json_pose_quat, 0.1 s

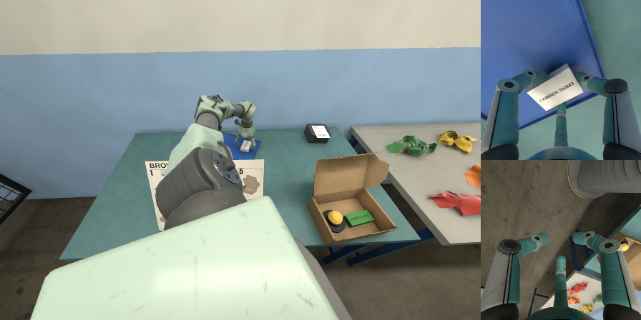R 337 -290 390, 0 0 -100, 34 94 0, 44, tips 0 -30 147, 26 15 147, -26 15 147. L 340 731 33, 5 6 -100, 64 76 8, 52, tips 0 33 146, 30 -17 146, -30 -16 146. Base. Head 69 48. Camera 53 76 688, 23 62 -74, 94 -35 0
{"right": {"position": [0.337, -0.290, 0.390], "rotation": [0.001, -0.174, -0.985, 0.001], "gripper": 0.044, "thumb": [0.000, -0.030, 0.147], "index": [0.026, 0.015, 0.147], "middle": [-0.026, 0.015, 0.147]}, "left": {"position": [0.340, 0.731, 0.033], "rotation": [0.012, 0.343, 0.938, 0.039], "gripper": 0.052, "thumb": [0.000, 0.033, 0.146], "index": [0.030, -0.017, 0.146], "middle": [-0.030, -0.016, 0.146]}, "base": [0.000, 0.000, 0.000], "head": [1.209, 0.838]}

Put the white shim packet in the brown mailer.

{"right": {"rotation": [0.001, -0.174, -0.985, 0.000], "gripper": 0.045, "thumb": [0.000, -0.031, 0.147]}, "left": {"position": [0.345, 0.720, 0.098], "rotation": [0.012, 0.339, 0.940, 0.039], "gripper": 0.037, "thumb": [0.000, 0.017, 0.141], "index": [0.007, -0.005, 0.137], "middle": [-0.008, -0.006, 0.137]}}
